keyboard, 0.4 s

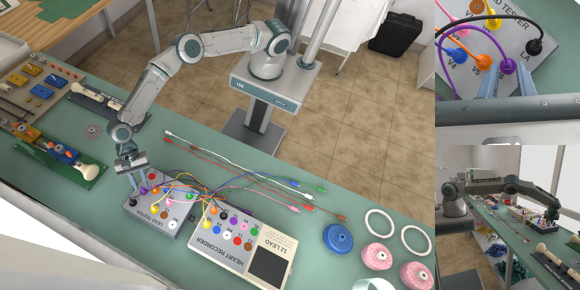R -241 870 337, 20 84 -50, -93 1 -36, 25. Base. Camera 958, 4 86 51, 100 -5 0

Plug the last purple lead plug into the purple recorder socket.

> d36 r66 w18 i5 e11 j1
